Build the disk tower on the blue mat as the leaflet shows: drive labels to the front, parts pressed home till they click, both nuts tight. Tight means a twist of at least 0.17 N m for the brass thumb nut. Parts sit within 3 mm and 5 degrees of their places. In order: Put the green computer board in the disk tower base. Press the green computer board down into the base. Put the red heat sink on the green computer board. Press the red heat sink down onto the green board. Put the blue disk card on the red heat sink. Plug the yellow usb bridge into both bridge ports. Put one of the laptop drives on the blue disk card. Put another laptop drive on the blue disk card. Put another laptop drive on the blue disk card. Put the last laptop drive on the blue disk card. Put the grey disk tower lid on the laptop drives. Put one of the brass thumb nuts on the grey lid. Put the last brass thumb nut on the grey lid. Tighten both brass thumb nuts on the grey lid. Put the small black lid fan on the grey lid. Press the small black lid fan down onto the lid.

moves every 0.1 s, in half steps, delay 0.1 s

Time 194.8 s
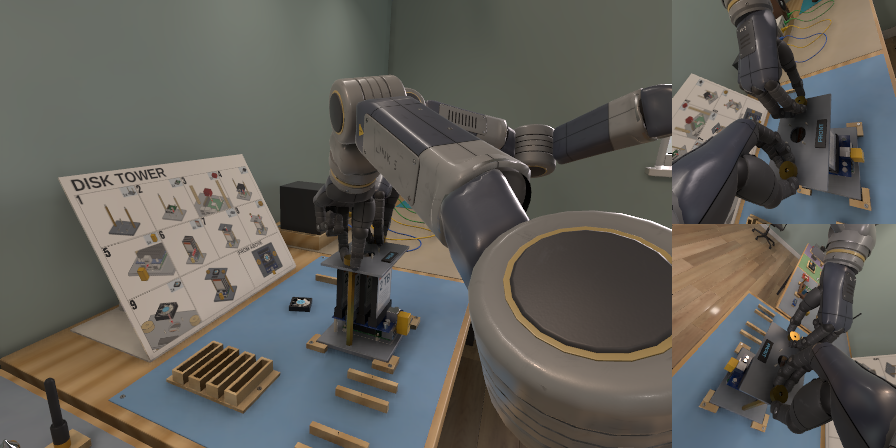C515 R519547411500600500448500415016t514530624i524561625m507562625r490541558l479540552e602514453 L507548385500600500515500401016t516470625i524439625m506438625r490459557l479460552e528521288

Rt506535484r500501499l500501499 Lr499499499l500499499
Rl500501499
hold
Ri496482493r499501499l500501499 Lr500499499l500499499
hold
R502498498500506500500
R502498500500514500500
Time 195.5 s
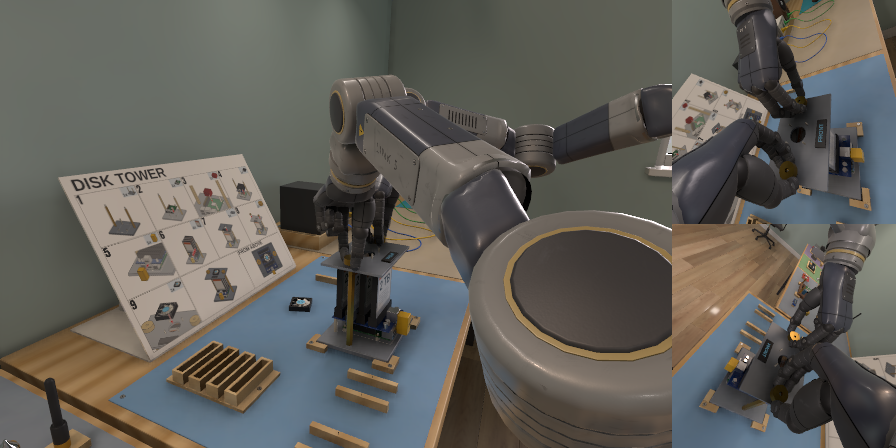C515 R519547411501600500448500415016t514531624i524561625m506562625r490542556l478542551e602514453 L507548385500600500515500401016t516471625i524440625m506438625r490458556l478458551e528521288

R502498500500518500500e509498506
R502498498500518500500
R502498500502518502500
R502498500502518502500
R502498500500518500500
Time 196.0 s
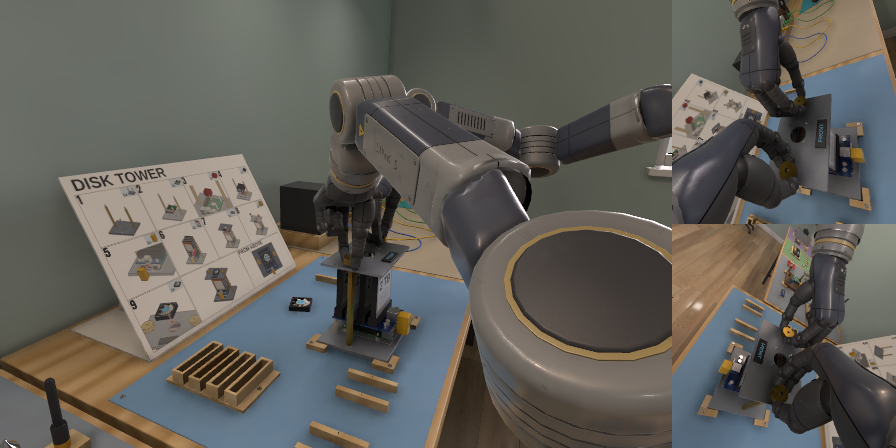C515 R519547411500600500435500424015t512531624i524562625m506561625r490542556l478542551e605514455 L507548385500600500515500401016t515471625i524440625m506438625r490458556l478458551e528521288

R502498500500518500500
R502498500500516500500t510534484i497481492r500501499
R502498498500516500500
R502498498500518500500
R502498498500518500500e505494505
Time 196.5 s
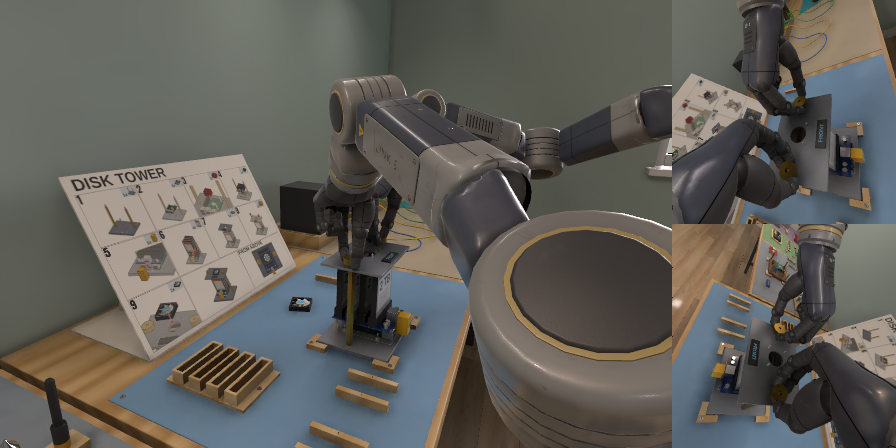C515 R519547411500600500422500437014t511532624i525561625m506561625r490543556l478542551e608515456 L507548385500600500515500401016t515471625i524440625m506438625r490458556l478458551e528521288

R502498498500518500500
R502498498500516500500t513534484
R502498498500510500500
hold
R502498500
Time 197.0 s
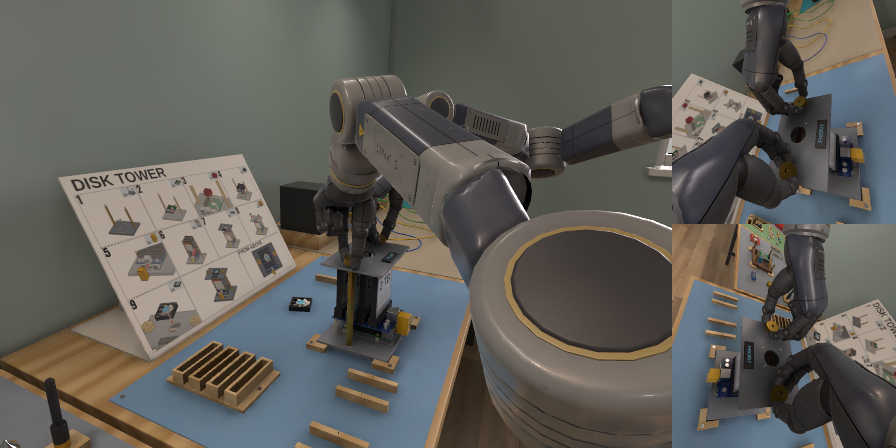C515 R519547411500600499416500446015t512531624i525561625m506561625r490543556l478542551e609515457 L507548385500600500515500401016t515471625i524440625m506438625r490458556l478458551e528521288

hold
Rt510529488i496485494m500487494 Lt500483495i498508498m500507498r500499500
Rt504511497i498494498m500495498 Lt500494498i499503499m500503499
Rt500499500i500501500m499500500 Lt500501500i500499500m500499500r500501500
Rt499498500i500502500m499502500 Lt500502500i500498500m500498500r500501500
Rt500498500i500503500m500503500 Lt500503500i500497500m500497500
Rt500497500i500503500m500503500 Lm500497500
